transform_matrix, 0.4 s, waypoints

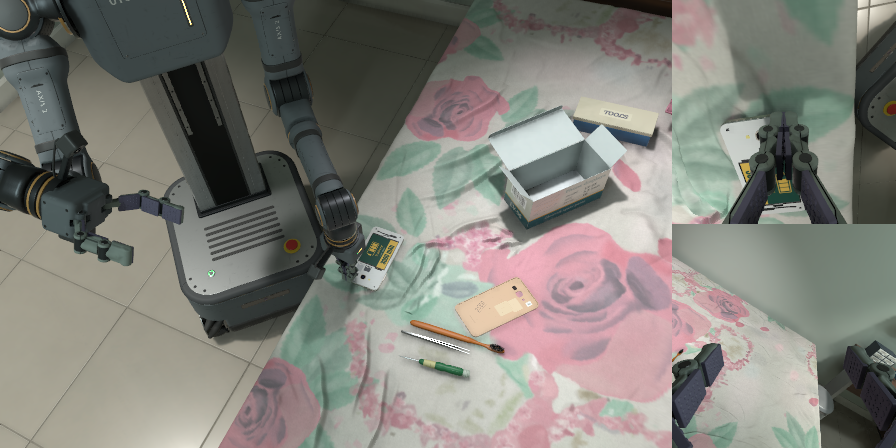R 634 -60 560, 63 76 -13, 71 -50 50, 106. L 463 200 27, 1 0 -100, -80 -60 -1, 0. Camera 1153 73 1204, -57 10 -82, 32 94 -11
right matrix: -0.315 0.706 0.634 0.634 0.405 -0.505 0.763 -0.060 0.859 0.497 -0.127 0.560; gripper: 0.106
left matrix: 0.596 -0.803 0.008 0.463 -0.803 -0.596 0.002 0.200 0.003 -0.008 -1.000 0.027; gripper: 0.000

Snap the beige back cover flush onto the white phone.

right matrix: -0.315 0.706 0.634 0.634 0.405 -0.504 0.763 -0.059 0.858 0.497 -0.127 0.560
left matrix: -0.514 -0.858 0.002 0.462 -0.858 0.514 0.006 0.200 -0.006 0.001 -1.000 0.025
